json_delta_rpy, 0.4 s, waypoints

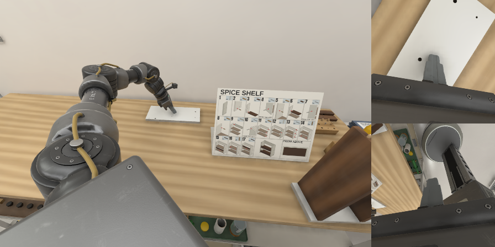R 378 -174 323, -26 23 -94, -67 -75 0, 0. L 528 662 30, 40 -18 -90, -43 -90 -1, 0. Base. Head 49 42. Camera 104 62 587, 48 57 -67, 76 -65 0

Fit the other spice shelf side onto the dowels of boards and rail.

{"right": {"position": {"x": 1.2, "y": 2.1, "z": 0.9}, "rotation": {"roll": -0.2, "pitch": 0.0, "yaw": -0.1}}, "left": {"position": {"x": -48.8, "y": -10.9, "z": -10.0}, "rotation": {"roll": -0.2, "pitch": 1.5, "yaw": 0.0}}}
